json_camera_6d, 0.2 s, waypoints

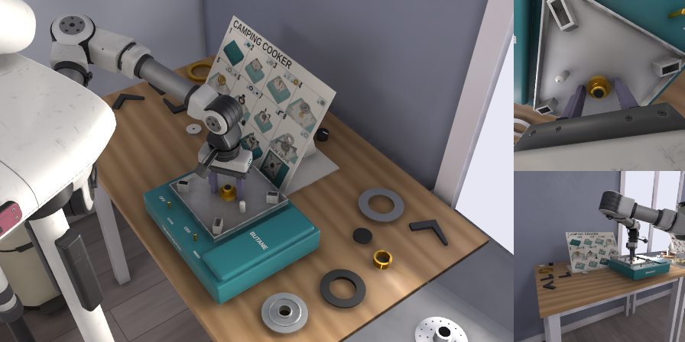R -68 45 1389, 1 72 70, -95 -22 23, 52. Base. Camera 1089, -1 -72 -70
{"arm": {"position": [-0.068, 0.045, 1.389], "rotation": [-0.318, 0.661, -0.679, -0.948, -0.216, 0.233], "gripper": 0.052}, "base": [0.000, 0.000, 0.000]}

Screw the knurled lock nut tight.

{"arm": {"position": [-0.068, 0.045, 1.389], "rotation": [-0.317, 0.661, -0.680, -0.949, -0.215, 0.232], "gripper": 0.012}, "base": [0.000, 0.000, 0.000]}
